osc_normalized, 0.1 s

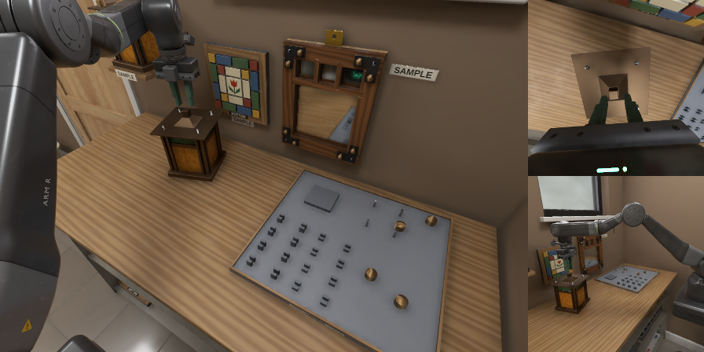R 705 333 243, 1 0 -100, 31 -95 0, 30. Base. Camera 187 -252 596, 64 40 -66, 51 -86 -3

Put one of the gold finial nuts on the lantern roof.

[0.005, -0.125, 0.014, -0.001, 0.000, 0.019, 0.31, 0.000, 0.000, 0.000]
